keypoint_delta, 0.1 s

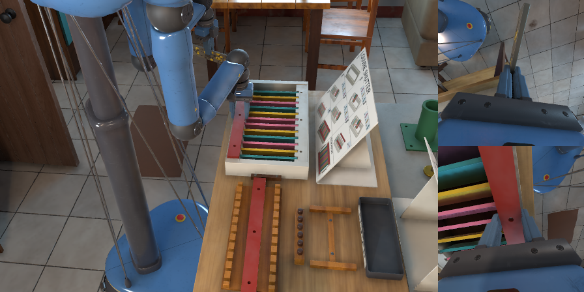R 18 1044 1350, 0 100 -1, -99 0 14, 40. L -93 973 1688, 4 100 4, 59 -6 81, 7. Base. Camera 1118, -4 66 75, 100 6 0

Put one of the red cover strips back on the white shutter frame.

R500500499513501501483500505 L500500500496500494504499505 B500500500
